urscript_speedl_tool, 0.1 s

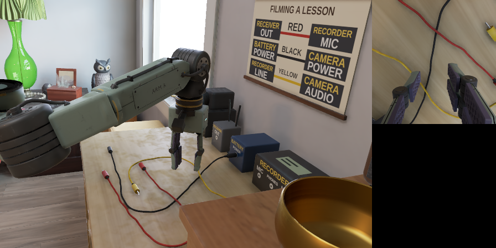R 22 362 708, 2 100 3, -95 1 32, 42. Base. Camera 1241, 2 35 94, 100 -5 0

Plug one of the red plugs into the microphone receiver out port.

speedl(in_tool([-0.092, 0.224, 0.014, -0.06, -0.02, -0.96]), a=5)
rq_move(166)
set_base([0.000, 0.000, 0.00])
